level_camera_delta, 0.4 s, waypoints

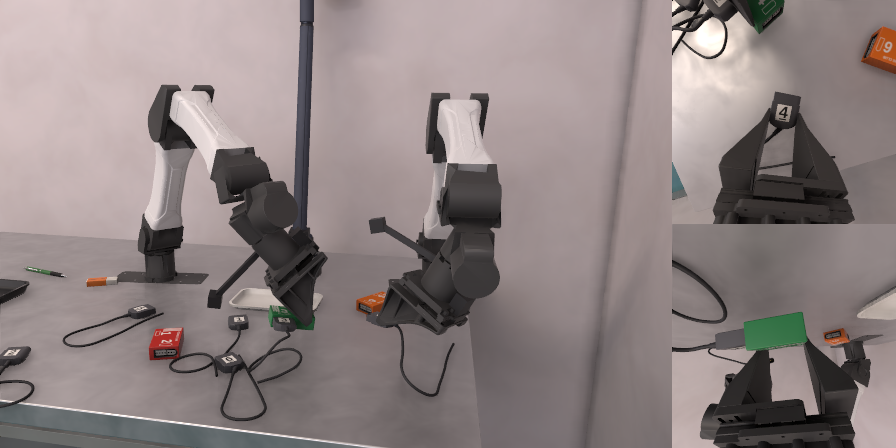R -51 362 860, 64 76 10, -22 6 97, 44. L 85 344 815, -41 89 20, 64 12 76, 34. Camera 411, 0 24 97, 100 -1 0

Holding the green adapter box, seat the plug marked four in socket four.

R547486449489545493490 L514489463501460508490
